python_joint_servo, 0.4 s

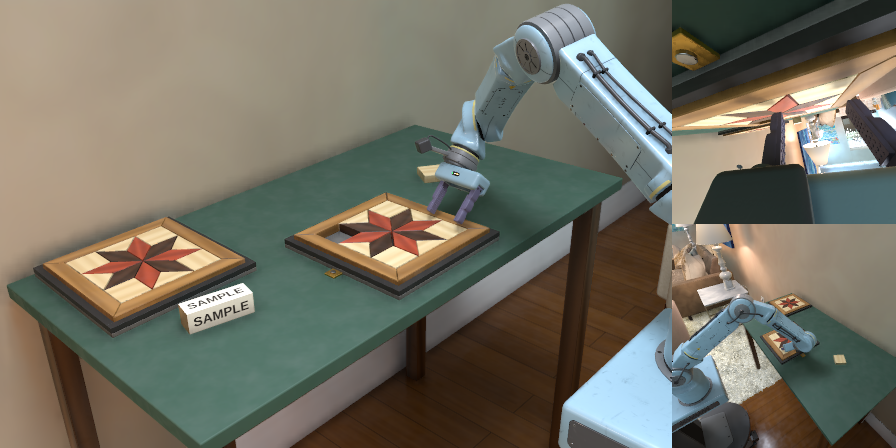R joints 9 52 -18 86 32 89 18, 623 -74 52, 6 68 -73, -99 14 6, 62. Torso joints 462. Base. Camera -182 957 659, 65 -62 -44, -70 -71 -4
arm.servo_j([0.163, 0.909, -0.320, 1.496, 0.551, 1.551, 0.315])
arm.gripper.move(0.062)
torso.move(0.462)
base.move(0.000, 0.000, 0.000)

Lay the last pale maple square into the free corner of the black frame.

arm.servo_j([0.049, 0.934, -0.563, 1.434, 0.693, 1.387, 0.785])
arm.gripper.move(0.070)
